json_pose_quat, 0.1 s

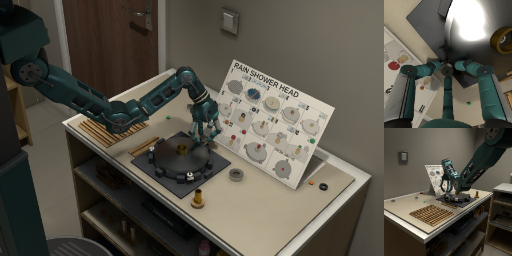R 482 -355 72, 0 1 -100, -27 96 1, 33, tips 0 -25 152, 21 12 152, -21 12 152. Base. Camera -702 -1066 1171, 67 43 -61, 56 -83 3
{"arm": {"position": [0.482, -0.355, 0.072], "rotation": [0.000, -0.136, 0.991, 0.004], "gripper": 0.033, "thumb": [0.000, -0.025, 0.152], "index": [0.021, 0.012, 0.152], "middle": [-0.021, 0.012, 0.152]}, "base": [0.000, 0.000, 0.000]}

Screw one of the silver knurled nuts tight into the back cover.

{"arm": {"position": [0.481, -0.355, 0.072], "rotation": [-0.001, -0.308, 0.951, 0.002], "index": [0.022, 0.013, 0.152], "middle": [-0.022, 0.012, 0.152]}}
